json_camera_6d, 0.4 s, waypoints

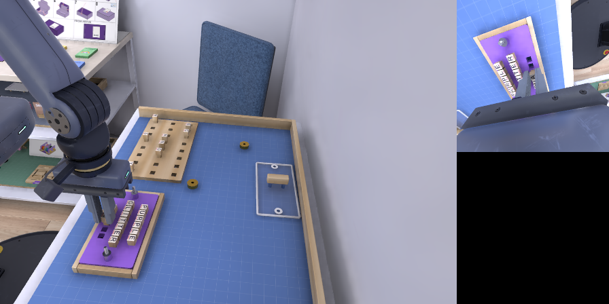R -229 117 595, -6 80 60, -100 -9 3, 12. Base. Camera 518, 5 -80 -60
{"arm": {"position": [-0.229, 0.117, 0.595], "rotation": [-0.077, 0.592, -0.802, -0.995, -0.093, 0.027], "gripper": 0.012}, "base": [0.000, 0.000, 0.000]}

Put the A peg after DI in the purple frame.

{"arm": {"position": [-0.229, 0.124, 0.600], "rotation": [-0.077, 0.592, -0.802, -0.995, -0.094, 0.026], "gripper": 0.000}, "base": [0.000, 0.000, 0.000]}
